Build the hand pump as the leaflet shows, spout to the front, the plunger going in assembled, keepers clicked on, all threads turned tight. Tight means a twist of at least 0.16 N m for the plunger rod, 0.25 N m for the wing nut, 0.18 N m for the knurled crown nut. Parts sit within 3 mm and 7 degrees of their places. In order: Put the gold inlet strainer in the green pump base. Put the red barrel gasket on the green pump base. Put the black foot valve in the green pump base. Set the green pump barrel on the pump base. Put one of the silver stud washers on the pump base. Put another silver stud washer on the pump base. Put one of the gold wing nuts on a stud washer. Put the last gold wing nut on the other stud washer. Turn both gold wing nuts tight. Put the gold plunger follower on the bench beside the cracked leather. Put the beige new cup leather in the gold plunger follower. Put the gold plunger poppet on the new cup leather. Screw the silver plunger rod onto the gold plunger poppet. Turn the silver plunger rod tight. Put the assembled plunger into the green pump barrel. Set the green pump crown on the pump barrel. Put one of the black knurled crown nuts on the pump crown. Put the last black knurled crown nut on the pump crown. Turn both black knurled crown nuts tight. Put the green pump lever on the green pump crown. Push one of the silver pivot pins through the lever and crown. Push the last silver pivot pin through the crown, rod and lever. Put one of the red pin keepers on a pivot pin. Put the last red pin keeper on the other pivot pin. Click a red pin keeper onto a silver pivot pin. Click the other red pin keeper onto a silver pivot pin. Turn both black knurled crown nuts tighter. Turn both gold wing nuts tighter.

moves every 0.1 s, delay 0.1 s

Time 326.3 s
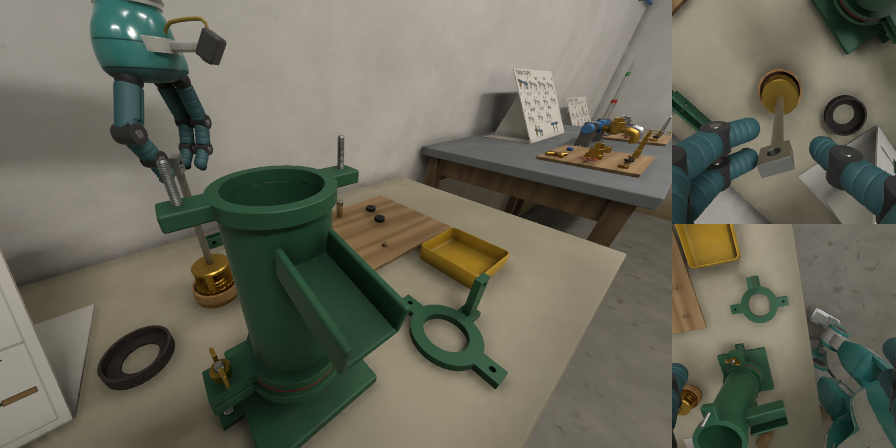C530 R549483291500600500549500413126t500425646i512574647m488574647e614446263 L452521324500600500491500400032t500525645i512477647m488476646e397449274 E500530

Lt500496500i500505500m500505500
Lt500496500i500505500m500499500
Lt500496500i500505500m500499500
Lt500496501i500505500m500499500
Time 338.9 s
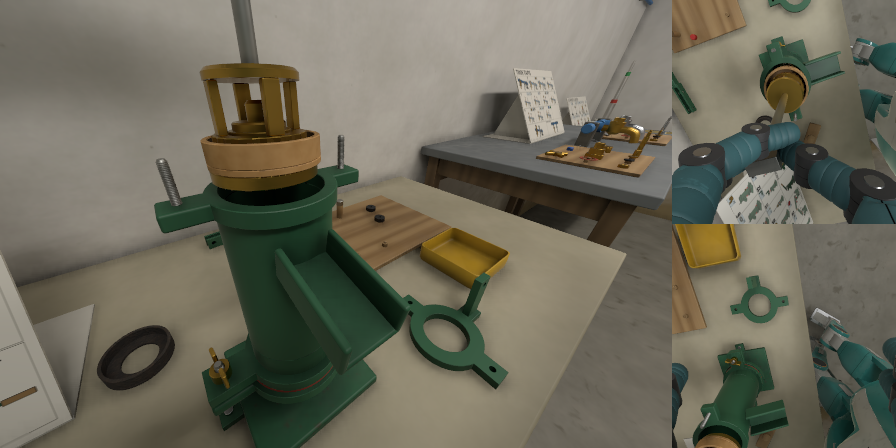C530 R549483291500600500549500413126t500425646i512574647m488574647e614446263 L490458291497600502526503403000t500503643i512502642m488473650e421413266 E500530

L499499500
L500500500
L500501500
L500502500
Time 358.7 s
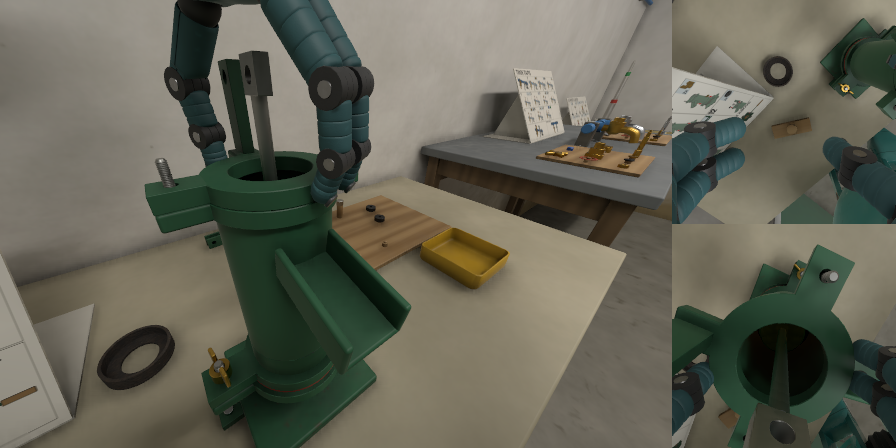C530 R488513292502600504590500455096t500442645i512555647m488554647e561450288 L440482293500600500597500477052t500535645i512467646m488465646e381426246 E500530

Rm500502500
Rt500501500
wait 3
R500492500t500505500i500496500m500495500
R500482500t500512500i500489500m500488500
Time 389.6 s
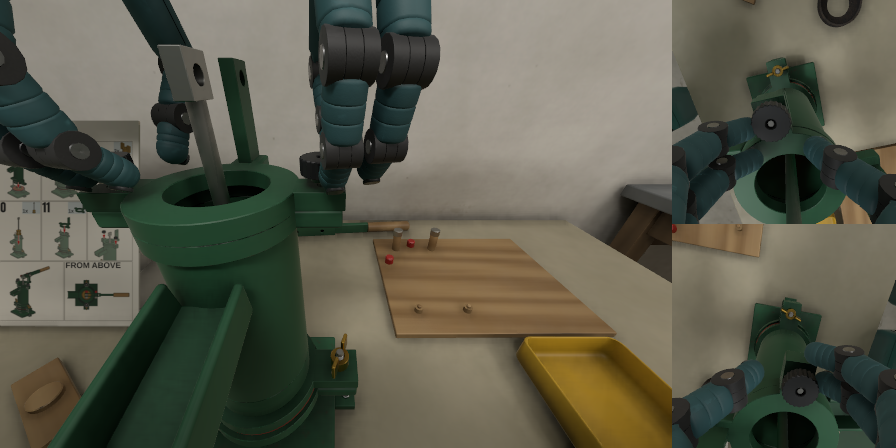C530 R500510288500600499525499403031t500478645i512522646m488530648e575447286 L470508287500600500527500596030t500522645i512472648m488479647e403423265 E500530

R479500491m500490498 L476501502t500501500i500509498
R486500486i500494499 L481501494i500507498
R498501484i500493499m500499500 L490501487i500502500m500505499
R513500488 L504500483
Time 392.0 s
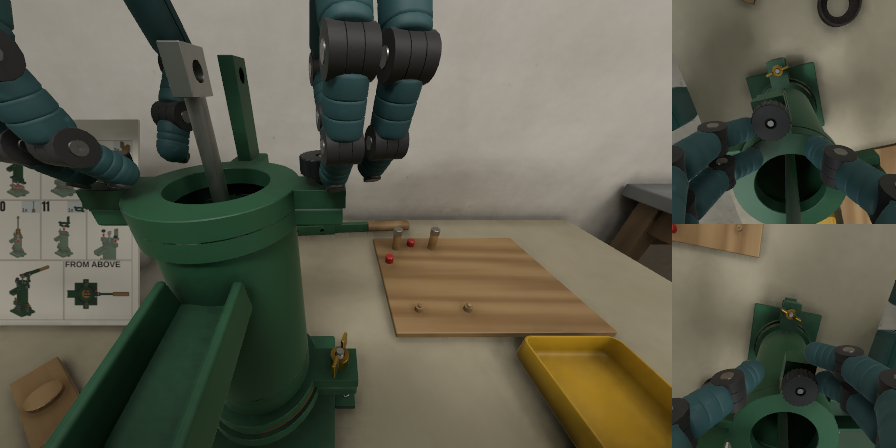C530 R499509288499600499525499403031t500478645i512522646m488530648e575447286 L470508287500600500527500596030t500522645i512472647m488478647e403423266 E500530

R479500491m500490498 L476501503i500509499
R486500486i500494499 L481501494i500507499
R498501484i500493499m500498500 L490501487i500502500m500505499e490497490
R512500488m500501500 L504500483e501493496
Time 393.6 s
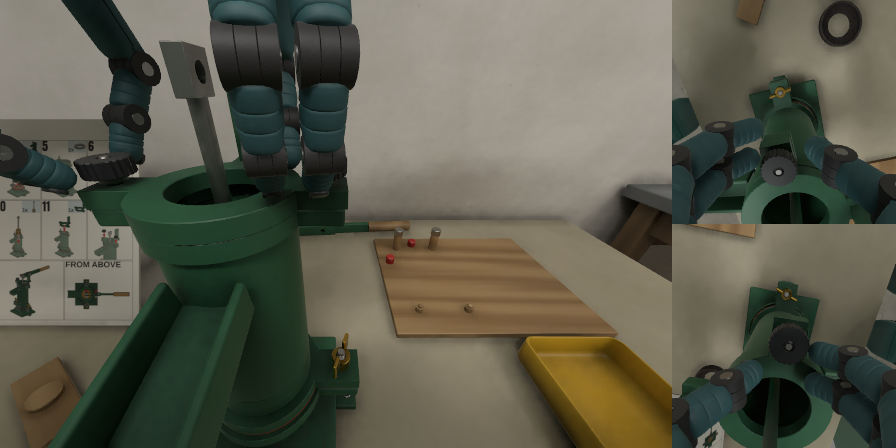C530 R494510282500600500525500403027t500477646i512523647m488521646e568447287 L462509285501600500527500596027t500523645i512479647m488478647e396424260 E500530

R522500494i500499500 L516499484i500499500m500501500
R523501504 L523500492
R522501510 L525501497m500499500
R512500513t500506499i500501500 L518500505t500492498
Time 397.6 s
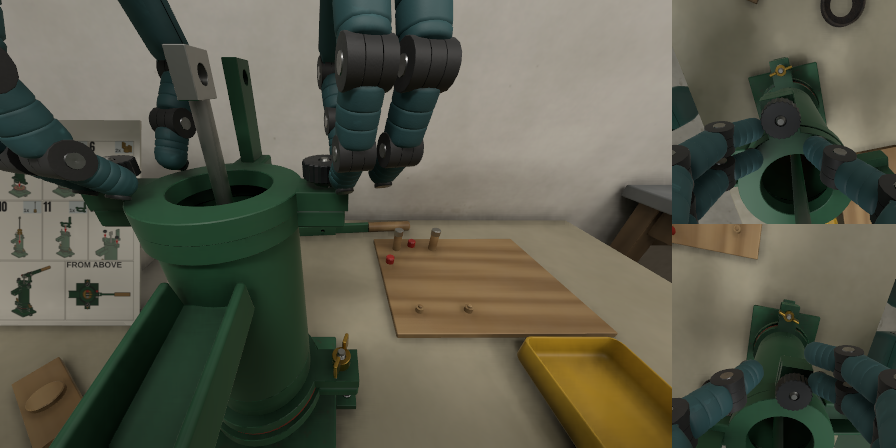C530 R502510288499600499525499403029t500477645i512522646m488526648e577447285 L472509285500600500527500596026t500521645i512477647m488478646e404422266 E500530

R476501499t500499500m500493498 L478500511t500502501
R478501491m500490498 L475501503i500509499
R486501485m500492498 L480501493i500508499
R498501484i500493499m500498500 L489501487i500503499m500505499
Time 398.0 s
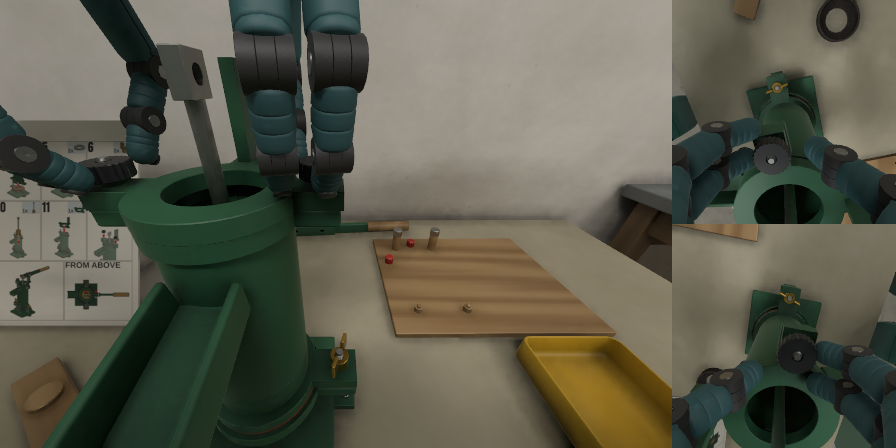C530 R493510284499600499525500403029t500477645i512525647m488521646e568447287 L463509287501600500527500596029t500523645i512478647m488476647e396424261 E500530

R512500487m500501500 L504500483i500500499
R522500494t500501500i500499500m500502501 L516499485i500499500m500501500
R523500504 L523499491
R522501510 L525500496t500493498e524493512
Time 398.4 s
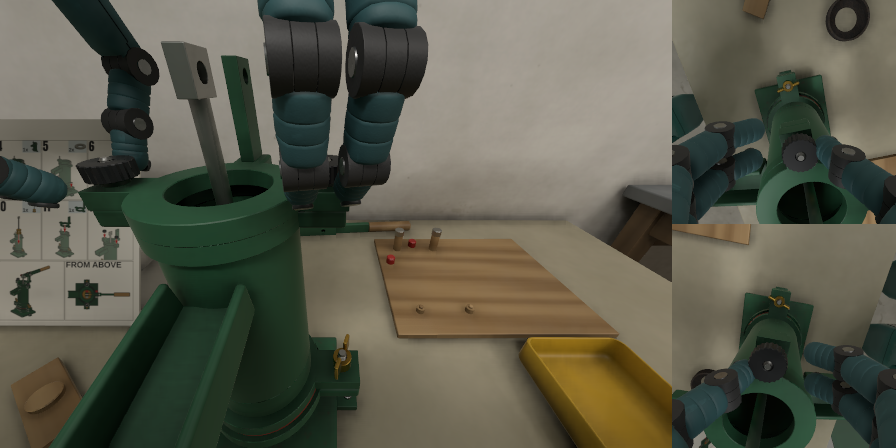C530 R499510282499600500525500403032t500472646i512522647m488522646e572447286 L466509282500600501527499596034t500530647i512479646m488478646e398423261 E500530

R512500514t500506499 L518500506t500491498
R499500516t500502499 L507500515t500496499
R486500513 L494501518t500499500
R478500506 L484501516t500501500
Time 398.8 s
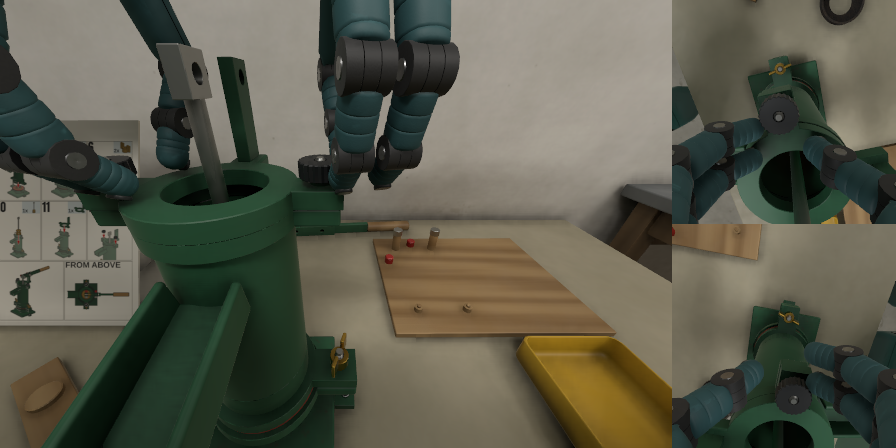C530 R502510288499600499525499403029t500478645i512522647m488525647e576448286 L472509285500600500527500596027t500522645i512477647m488478647e404422266 E500530

R476500498t500499500m500493498 L477500510
R479501491m500490498 L475501503i500510498
R486501486m500493498 L480501494i500508498
R497501484i500494499m500499500 L487501487i500503499m500505499
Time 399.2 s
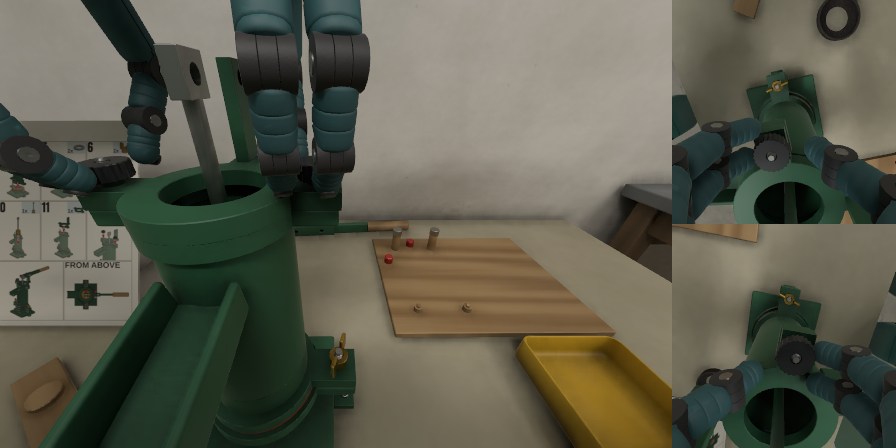C530 R494510285499600499525499403030t500477645i512526647m488522646e568448287 L464509287500600500527500596029t500523645i512478647m488475647e398424263 E500530

R511500488i500497499 L503500483i500500501
R522500494i500499500 L516499484i500499501m500501500
R524500504 L524499491
R522501510t500505499e519499496 L528500496t500494499e524494513
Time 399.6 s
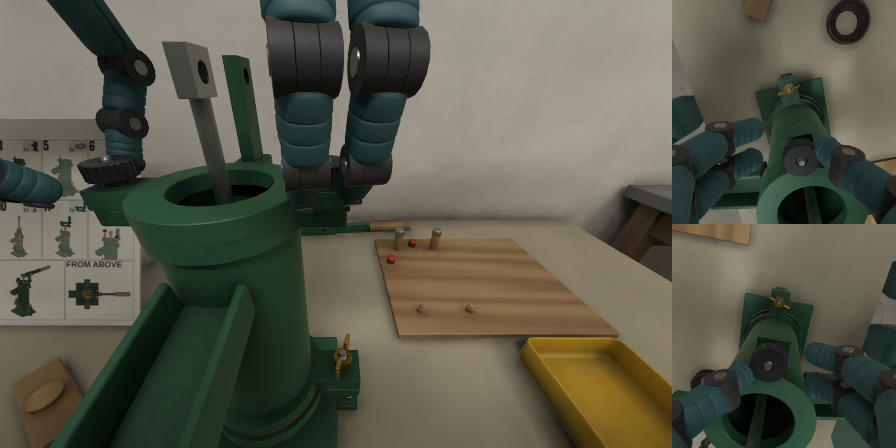C530 R499510282499600500525500403032t500472646i512522646m488521646e573447286 L465509282500600501526499597035t500530647i512478647m488478647e397423261 E500530

R512500513t500506499 L520500505t500491499
R499499516t500503500 L508499514
R485500513t500501500 L493501518t500499500
R479501506t500499500 L485501515t500501500
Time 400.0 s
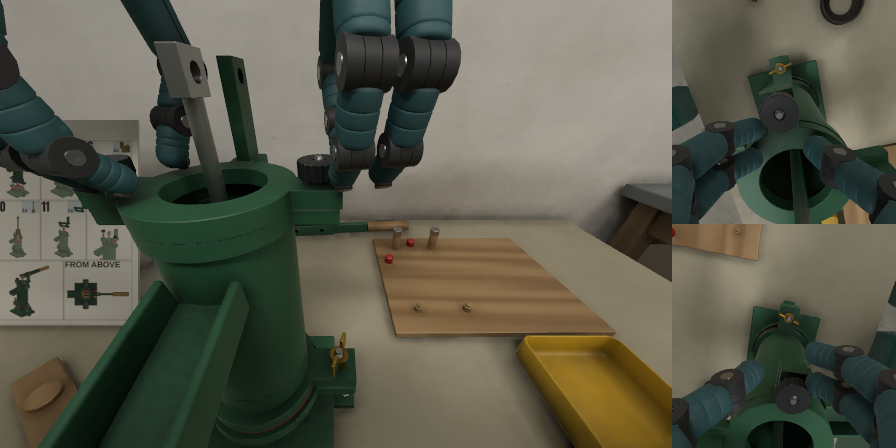C530 R502510288500600499525499403028t500478645i512522647m488525647e576447286 L472509285500600500527500596027t500521645i512478647m488478647e404422266 E500530

R484501497 L484500504i500504499
R494501490m500490498 L488500494i500509498
R497500491m500491498 L494500493i500508498
Rm500496499 Li500503499
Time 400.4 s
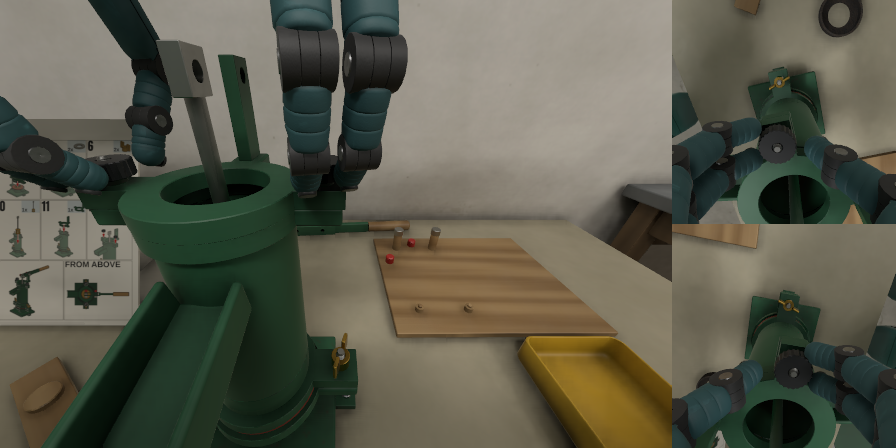C530 R497510285500600499525499403028t500477645i512522647m488522647e572447286 L467509286500600500527500596028t500523646i512478647m488478647e400424263 E500530

Rm500500501 Li500499500
Rm500502501
R500500500500499500500t500497500i500503500m500505500 L500500500500498500500t500503500i500495500m500497500
R501499500501494499500m500504500 L501499500500490500500
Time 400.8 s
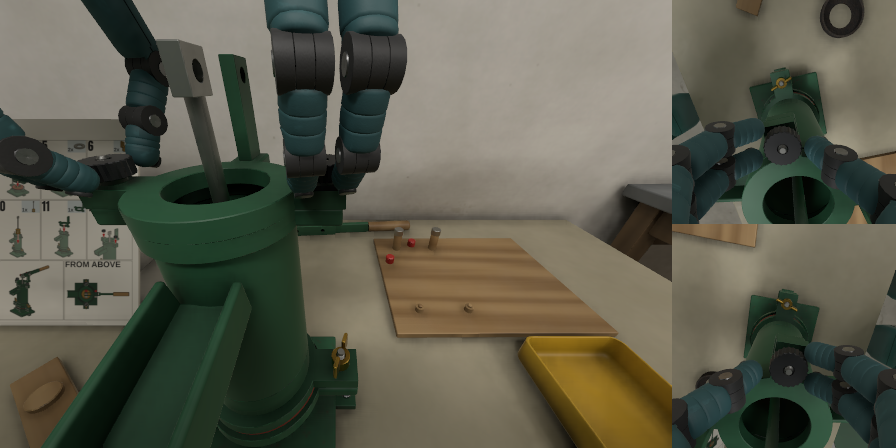C530 R497510285499600499525500403028t500477645i512522647m488521647e571447286 L466509285500600500527500596027t500523646i512478646m488478647e399423263 E500530

R502499501501489499500 L502499500499480500500t500503500i500497500
R502499500500482500500 L502499500499471500500e505492498
R501500500500478500500 L501500500500466500500
R500500500500480500500 L500500500500465500500
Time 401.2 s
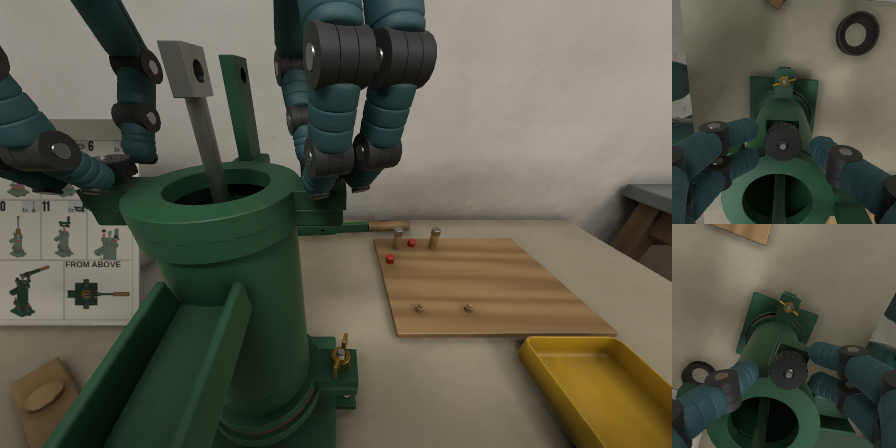C530 R498510285500600500548500413034t500474645i512525647m488525647e572448286 L467508285500600500486500599034t500526646i512475646m488475647e401421262 E500530

R499501500500485500500 L499501499500465500500
R499501500500492500500 L500501500500469500500e504492497
R500500500 L500500500500475500500
L500500500500485500500
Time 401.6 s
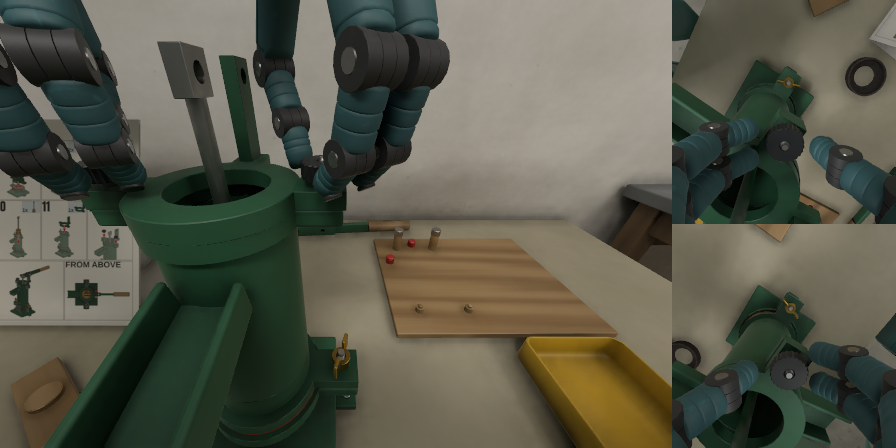C530 R498510285500600500560500420034t500474645i512525647m488525647e572449287 L467509285500600500446500584034t500526646i512475646m488475647e402419262 E500530

hold
hold
hold
Rt500508500i500491500m500491500 Lt500491500i500508500m500509500
Rt500511500i500488500m500488500 Lt500488500i500512500m500513500
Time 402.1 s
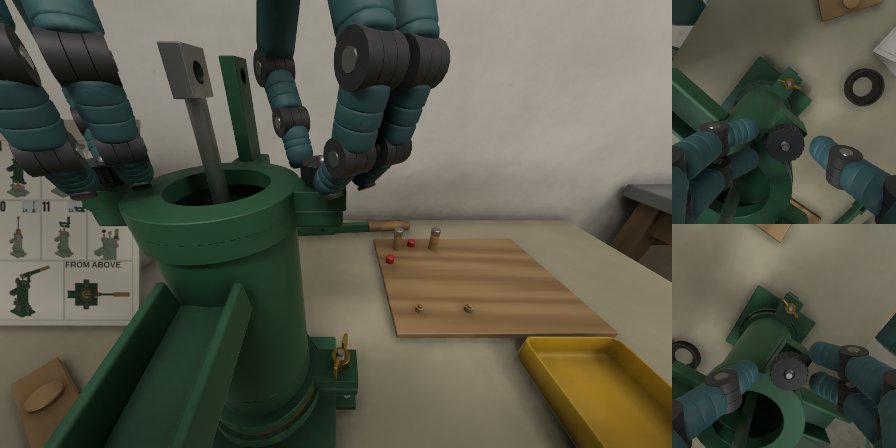C530 R498510285500600500560500420034t500474645i512525647m488525647e572448287 L467509285500600500439500579034t500526646i512475646m488475647e403418261 E500530

Rt500511500i500488500m500488500 Lt500488500i500512500
Rt500503499i500497499m500497499 Lt500494497i500504498m500504498
Rt500510495i500491495m500490495 Lt500484492i500509495m500508495
Rt500521488i500483491m500482491 Lt500474485i500517491m500516491
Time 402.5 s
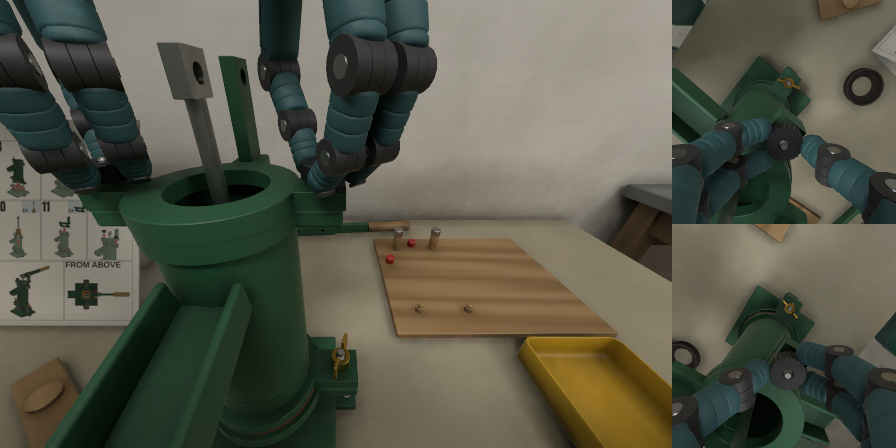C530 R498510285500600500560500420018t500482645i512517647m488518647e572449287 L467509285500600500439500579018t500519646i512483647m488485646e403418261 E500530

Rt500527485i500478489m500477489 Lt500473485i500518491
Lt500473485i500519491m500517492
Rt500527486i500478490m500475489 Lt500471484i500522490m500519491
Lm500519492
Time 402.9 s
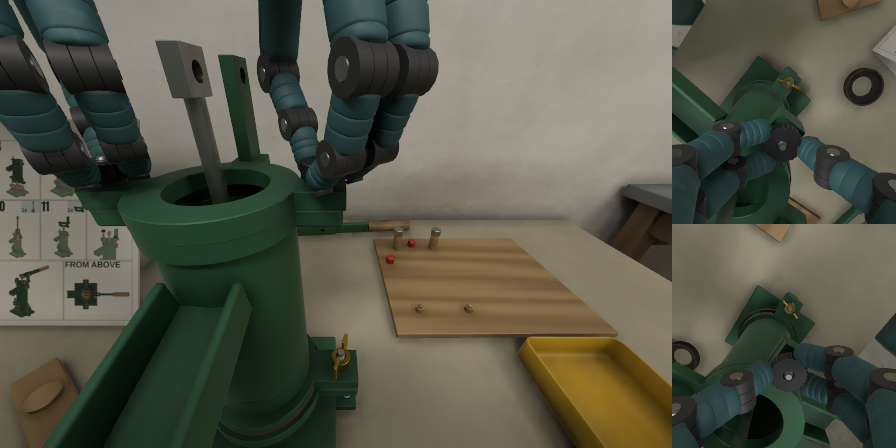C530 R498510285500600500560500420014t500485643i512515645m488517646e572449286 L467509285500600500439500579014t500517644i512484645m488487645e403418261 E500530

Rt500526486
R500499500501507500500 L500499498500507500500
R500499500501519500500 L501499498500519500500
R500499500500527500500 L501498498500527500500
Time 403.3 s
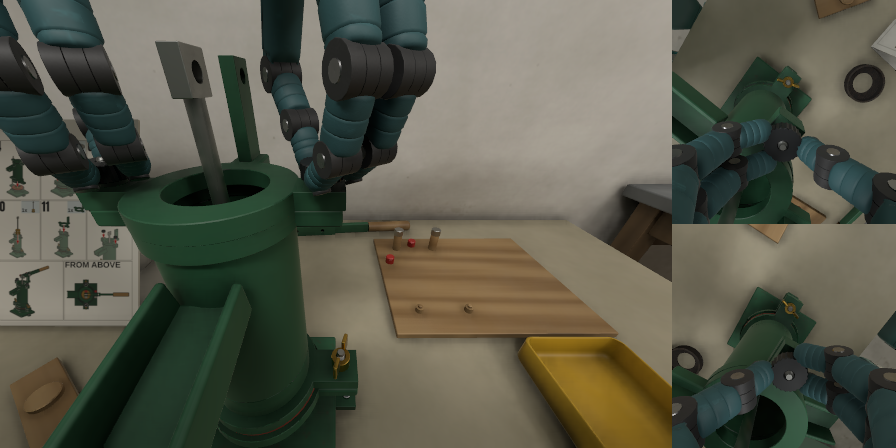C530 R498510285500600501549500413013t500485644i512515645m488517646e572448286 L467509285501600500450500587014t500517644i512484645m488489645e402419262 E500530

R500499500500529500500 L500499499500530501500
R500499500500530500500 L500499499500531501500i500524490m500516493
R500499500500530501500 L500499499500531500500
R500499500500523501500 L500499499500524500500e498501500
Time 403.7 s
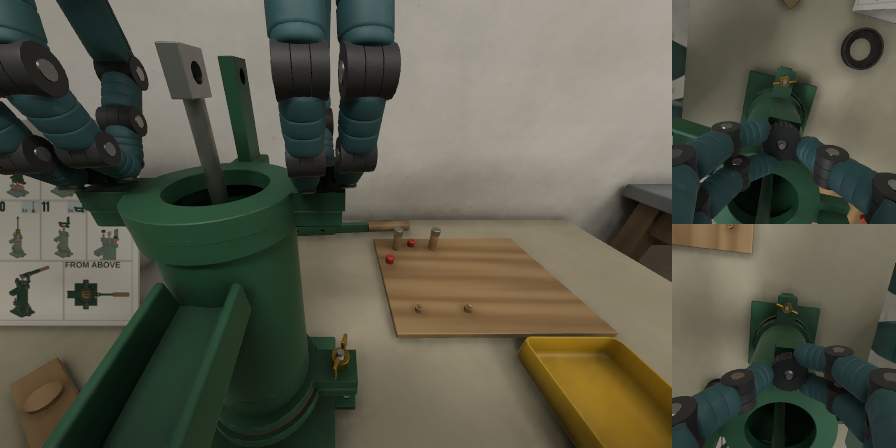C530 R498510285500600500507500400013t500485644i512515645m488517646e572446286 L467509285500600500492500600013t500516644i512483646m488489645e401422263 E500530

R499499500501511500500 L500499499500512500500
Lt500472485i500525488
R499499500500501500500
hold
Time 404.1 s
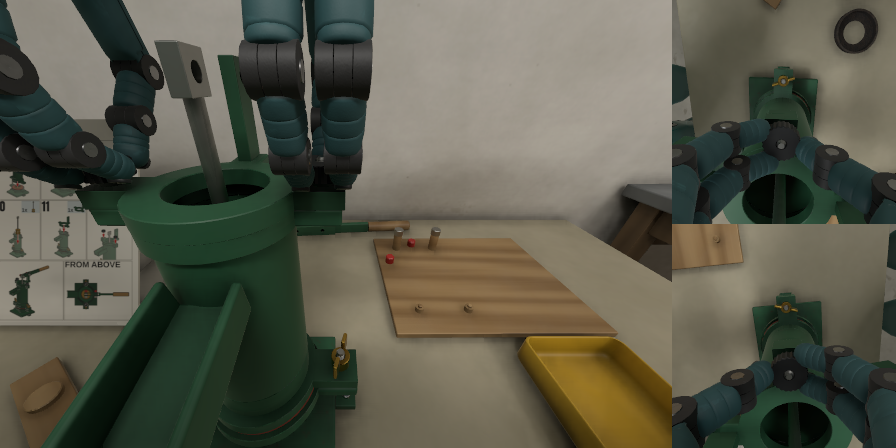C530 R498510285501600501497501400013t500485644i512515645m488517646e572446286 L467509285500600500502500600013t500516644i512483646m488489645e401422263 E500530

hold
hold
R499499501500511500500 L500499499500509500500
R499499500500522500500 L500499499500518500500
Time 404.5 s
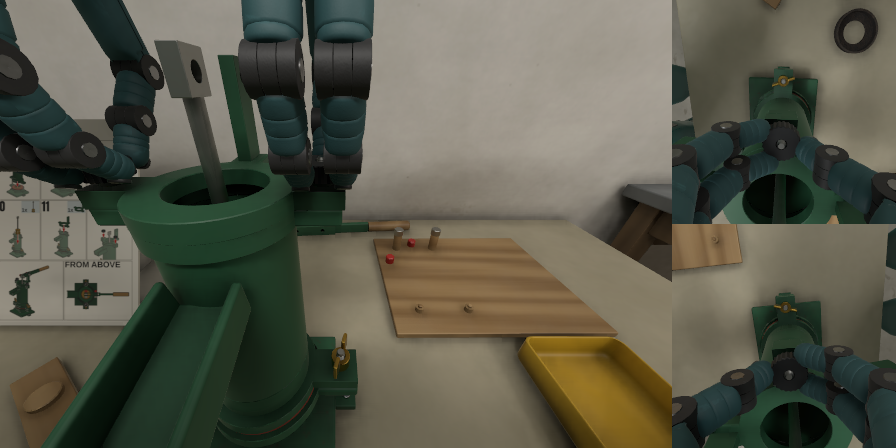C530 R498510285501600500490500400013t500485644i512515645m488517646e572446286 L467509285500600500507500600013t500516644i512483646m488489645e401422263 E500530

R499499500501525500500 L500499499500521500500
R499499501501526501500e499491498 L500499499500521500500
R498499501501527501500i500480492m500473488 L499499500500521500500i500527487m500513493
R497499502500527500500i500483493m500472487 L497499500500521500500t500474486i500528487m500509495
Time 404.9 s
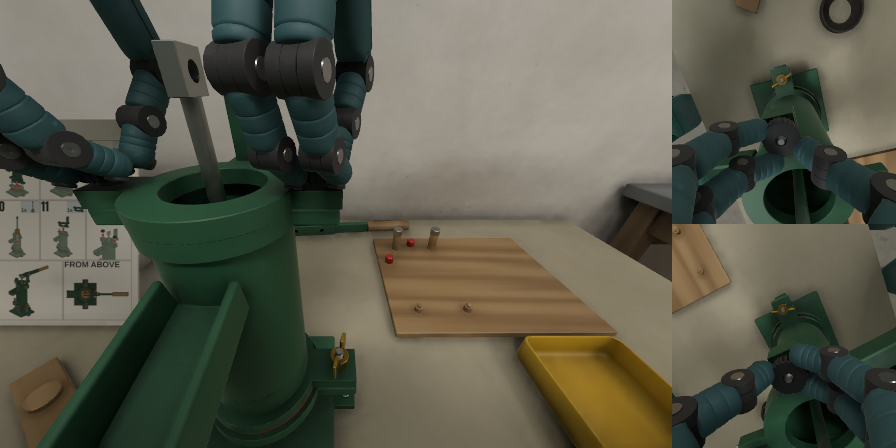C530 R499510285500600500458500409012t500486643i512511645m488518646e571443286 L468508285500600500533500594010t500515644i512482646m488494643e400423264 E500530

R496499503500526500500 L497499501500520500500i500529486m500506497
R496499503501525500500i500488494m500470486 L497500501500519500500m500503499
R496499504501516500500 L497500501500512500500i500530485m500501500
Ri500491496 Li500531484m500499501
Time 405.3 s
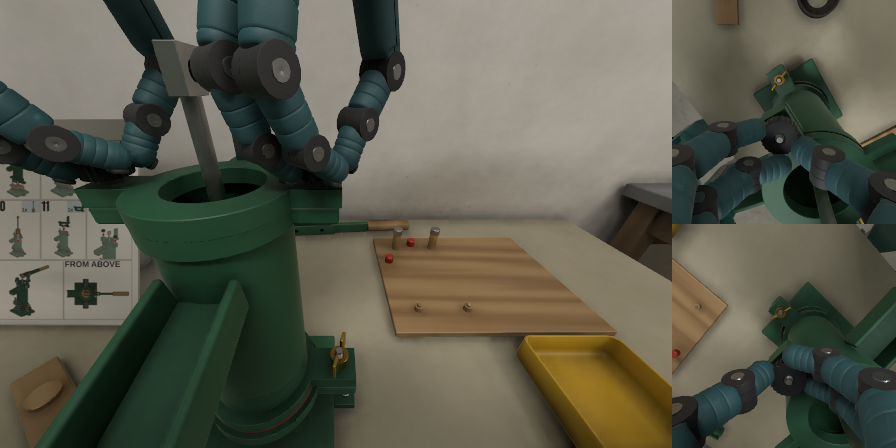C530 R499510284501600500429500429011t500485644i512507644m488519647e571441285 L468508285500600500558500582007t500514644i512481646m488498641e399425265 E500530

R496499505501503501500
hold
hold
R499500501500500500500 L498501501500500500500i500532483m500498501
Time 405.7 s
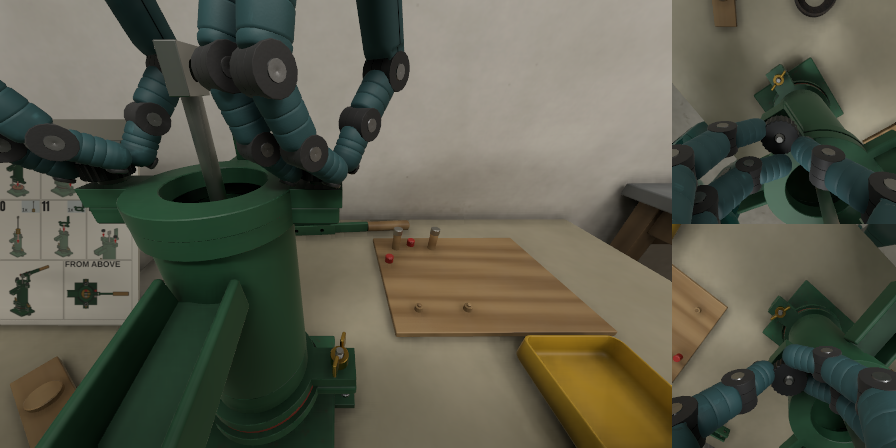C530 R499510284500600500428500431011t500486644i512507644m488520647e572441285 L468508285500600500559500581007t500514643i512481646m488498641e399425265 E500530

hold
hold
hold
R499500500500500500500 L499500500500500500500i500533483m500497502
hold
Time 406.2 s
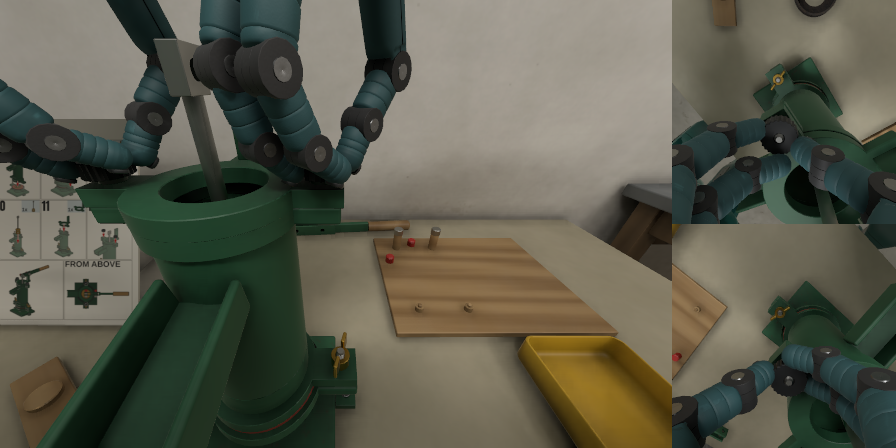C530 R499510284500600499429500430010t500486643i512507644m488519647e572441285 L468508285501600500558500581007t500513643i512480646m488498641e399425265 E500530

Ri500493497m500469485 Lt500474486i500535482m500499502
hold
R500500500500500500500 L500500500500500500500
hold
Li500536480
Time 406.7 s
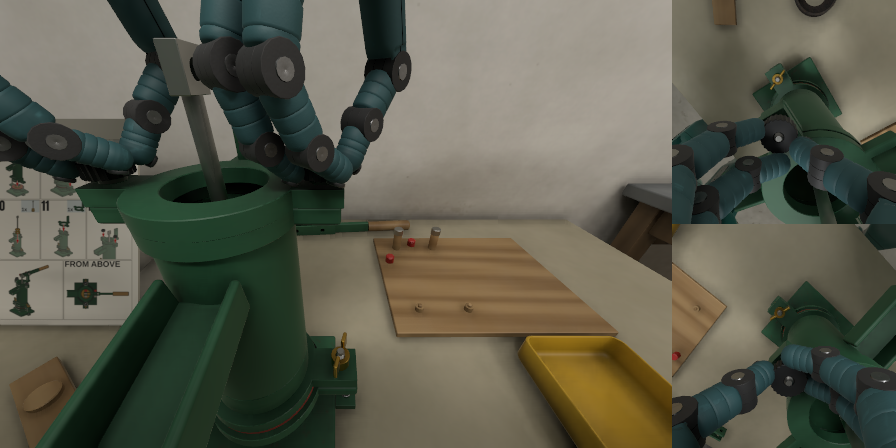C530 R499510284500600499430500429010t500486643i512506644m488519647e573441285 L468508285501600500557500582006t500512643i512480647m488497643e399425265 E500530

Lt500477488i500537480m500501500
Lt500479488i500530488m500513492
Rt500522489i500496498m500472488 Lt500482490i500526490m500511493
R498500502t500510496i500498499m500488496 L498503500t500492496i500511497m500503498
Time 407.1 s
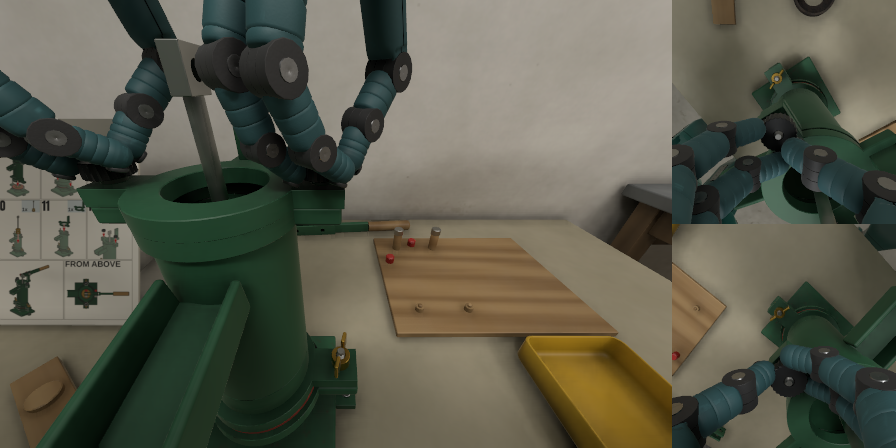C530 R499510284500600499430499429009t500486643i512506644m488519647e573441285 L469507285501600500558499582000t500507641i512479647m488500642e399425264 E500530

R496499504t500499500i500501500m500501500 L496503500500499501500t500501500i500500499m500496502
R495499505501500499500t500498500i500502500m500502500 Lt500502500i500499499m500494502
Rt500497500i500503500m500502500 L496503501t500504500i500497499m500494502
Rt500496500i500504500m500503500 L496503501t500504500i500496499m500494501
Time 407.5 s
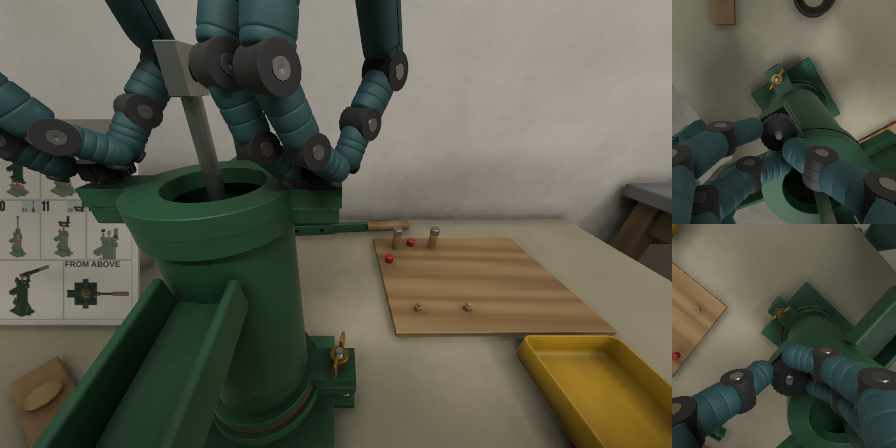C530 R499510284501600499430500429013t500484644i512507644m488521647e571441285 L468507285501600501557499582003t500508641i512478647m488497643e398425264 E500530

Rt500493501i500513502m500504500 L497503501499499501500t500509503i500497500m500488502
R496498504501498501500t500495501i500517502m500505500 L497501501t500513505i500501500m500485503
R496496503501494501500t500496501i500520503 L497498502t500516506i500504500m500485503
R494492502500490501500t500498501i500520503m500501500 L498491502t500516506m500492502
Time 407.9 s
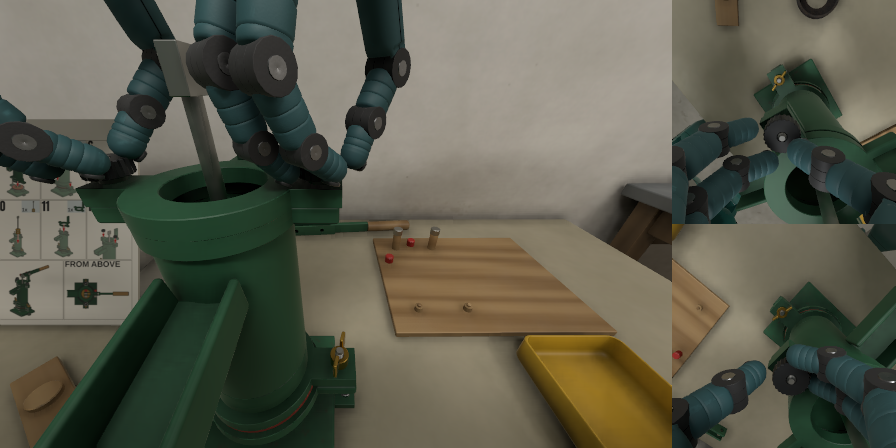C530 R499509285501600500432500427025t500478645i512515644m488525647e572441285 L467507285500600500557500582019t500516643i512476647m488484645e398425264 E500530

R497489501500487500500m500497500 L499481501t500506502m500497501
R507484500500482500500i500500501 L496472500500501500500t500499500
R517478499500477500500i500495500 L492466499t500496499
R528477500500479499500i500493500 L487464500500501500500
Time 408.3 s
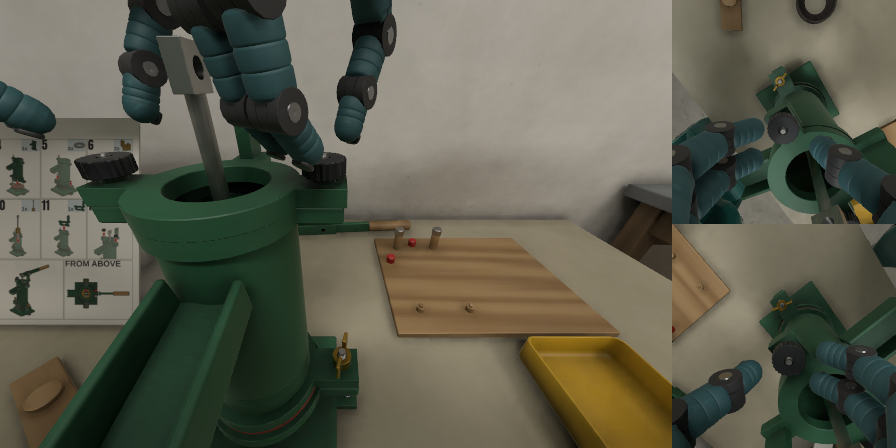C530 R499504285500600500447500415033t500476645i512530647m488524647e573440284 L466500285500600500557500582030t500526646i512479647m488479647e397423261 E500530

R537478502500483500500 L483466500500502501500
R543481505500487500500 L485472500500502501500e490493484
R546484508500490500500 L490480500e495493488
R543486509500492500500 L494489500500501500500e497498494
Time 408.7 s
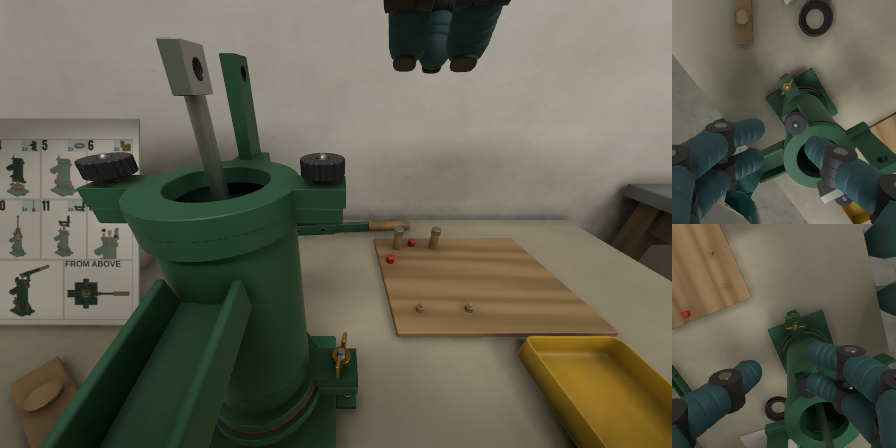C530 R514495286500600501472501404030t500476645i512523647m488523647e588438279 L460485285500600500559500581027t500523646i512479647m488479647e392420253 E500530

R539489508499494499500 Le498501499
R530490507500496499500
R520494505500497500500 L500500500
R511496503
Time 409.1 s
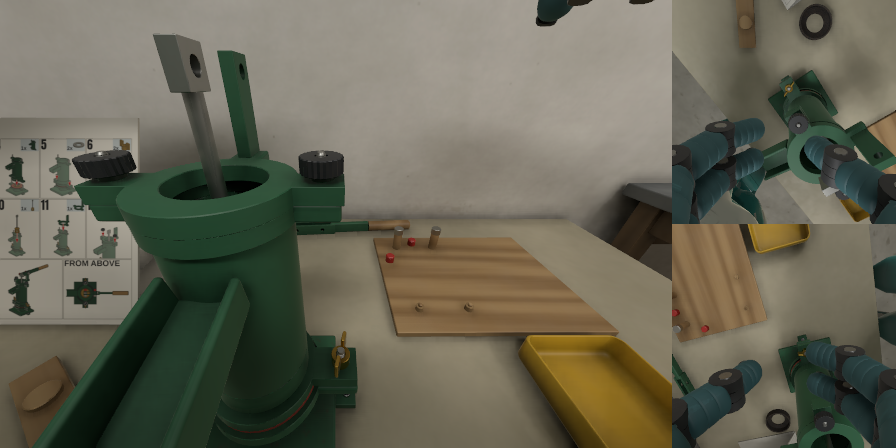C530 R531489290500600500482500402029t500476645i512523647m488523647e603438271 L459482285500600500560500580027t500523646i512479647m488479647e391419252 E500530

hold
R500500500500500499500
hold
hold
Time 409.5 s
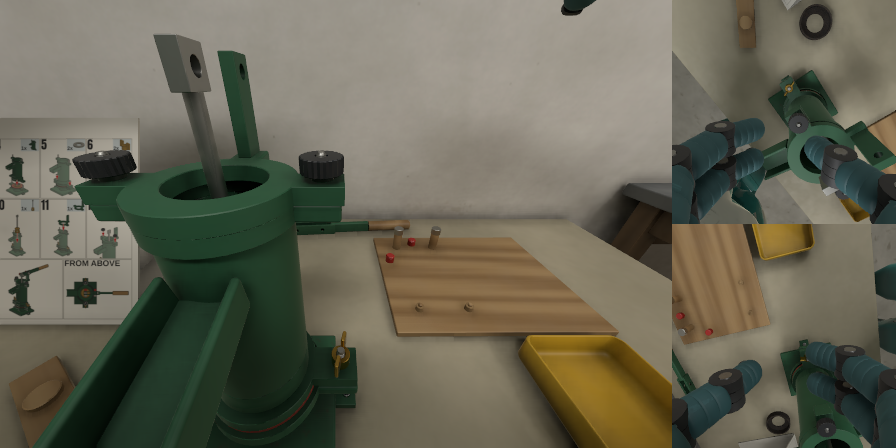C530 R534488291500600500483500401029t500476645i512523647m488523647e605438269 L459482285500600500560500580027t500523646i512479647m488479647e391419252 E500530

B501498495
B502495484
B503490471
L502500501 B504485459
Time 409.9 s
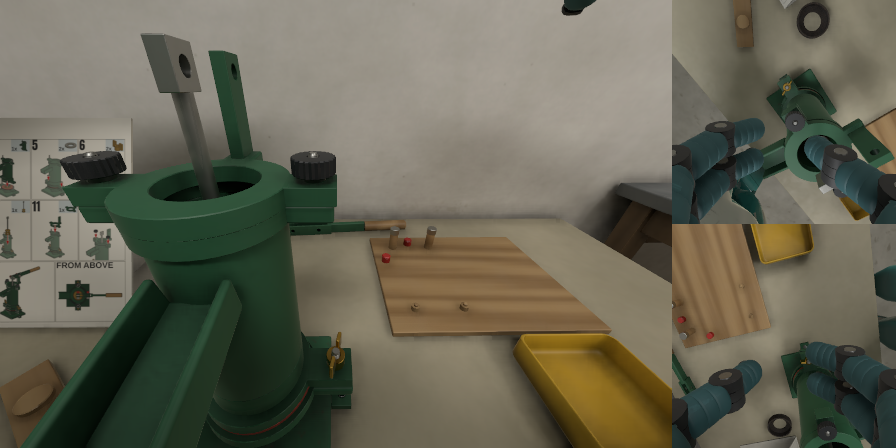C530 R534488291501600501483501401029t500476645i512523647m488523647e605438270 L459482285500600500560500580027t500523646i512479647m488479647e391419252 E500530

B506482449
B506479440
B507476433
B507475429
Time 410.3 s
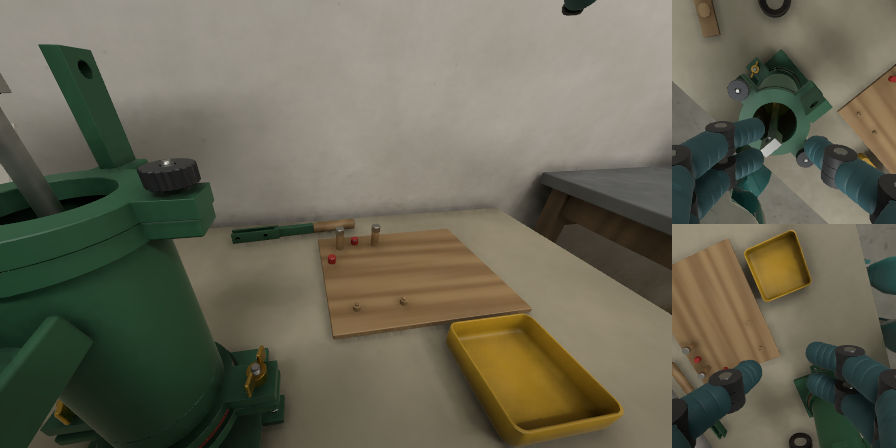C530 R534488291501600501483501401029t500476645i512523647m488523647e605438269 L459482285500600500560500580027t500523646i512479647m488479647e391419252 E500530

B507474426
B507474426
B507475429
B506477434
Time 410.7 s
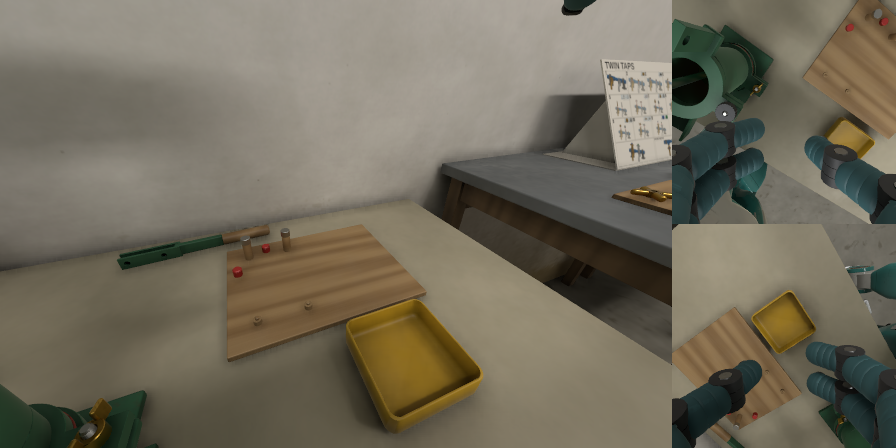C530 R534488291500600501483501401029t500476645i512523647m488523647e604438269 L459482285500600500560500580027t500523646i512479647m488479647e391419252 E500530

B506479441
B505482449
R499500500 B504486460
B503490472
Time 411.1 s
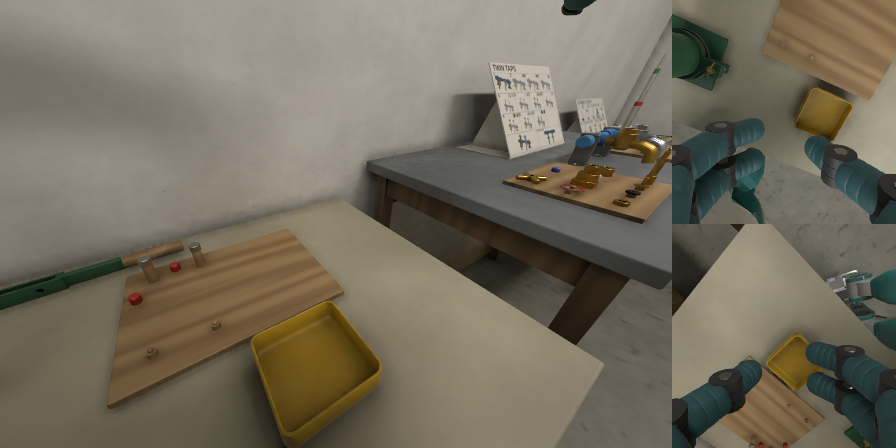C530 R534488291500600501483501401029t500476645i512523647m488523647e604438269 L459482285500600500560500580027t500523646i512479647m488479647e391419252 E500530

B502495485
hold
hold
hold
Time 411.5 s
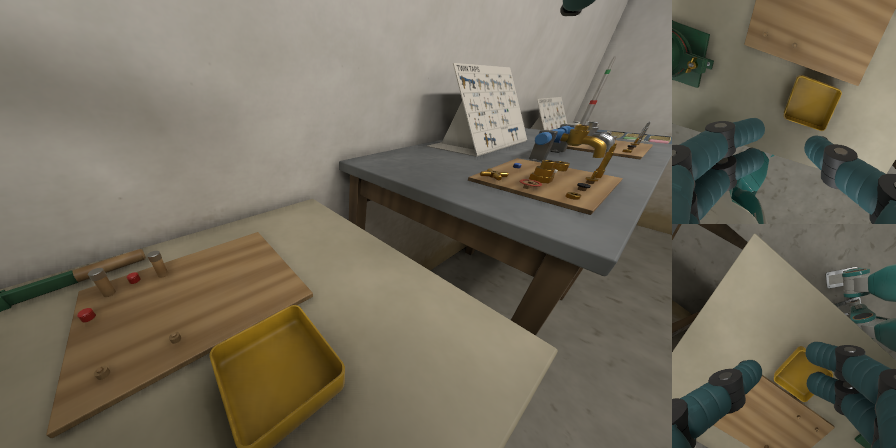C530 R534488291500600500483501401029t500476645i512523647m488523647e604438270 L459482285500600500560500580027t500523646i512479647m488479647e391419252 E500530

hold
hold
hold
hold
